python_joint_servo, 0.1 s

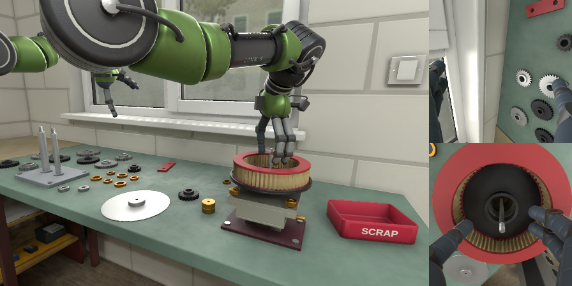R joints 30 -8 107 38 -85 111, 422 -337 179, -1 1 -100, -76 -65 0, 68, tips 0 -43 145, 12 42 146, -12 43 146. L joints 5 2 112 -1 -111 -6, 563 260 288, 69 1 -72, -72 1 -69, 126, tips 0 75 145, 12 -74 147, -12 -74 147. Torso joints 823. Base. Camera -121 -441 315, 89 41 -21, 42 -91 2
right.servo_j([0.516, -0.136, 1.860, 0.656, -1.476, 1.939])
right.gripper.move(0.068)
right.move_thumb(0.000, -0.043, 0.145)
right.move_index(0.012, 0.042, 0.146)
right.move_middle(-0.012, 0.043, 0.146)
left.servo_j([0.094, 0.038, 1.958, -0.014, -1.931, -0.100])
left.gripper.move(0.126)
left.move_thumb(0.000, 0.075, 0.145)
left.move_index(0.012, -0.074, 0.147)
left.move_middle(-0.012, -0.074, 0.147)
torso.move(0.823)
base.move(0.000, 0.000, 0.000)

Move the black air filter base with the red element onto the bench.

right.servo_j([0.517, -0.137, 1.794, 0.658, -1.420, 1.895])
right.gripper.move(0.069)
